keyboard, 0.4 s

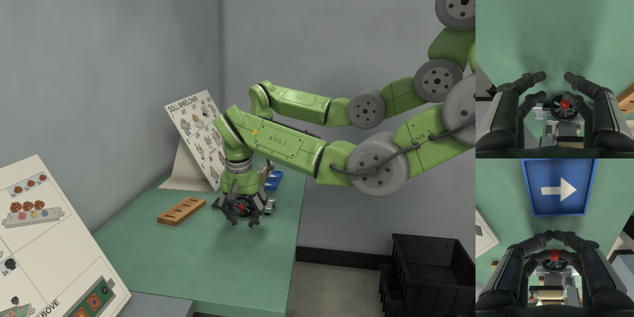R 56 399 1076, -8 97 -24, 96 1 -27, 0, tips 19 -8 146, 18 4 146, -18 14 147, -18 -16 147. L 13 414 855, 8 96 27, -96 0 28, 27, tips 18 22 147, 18 -21 147, -18 -22 146, -18 22 147. Base. Camera 1245, 0 29 96, 100 1 0

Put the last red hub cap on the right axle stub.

R> a3 f10 s9 k1 thumb 0 -1 0
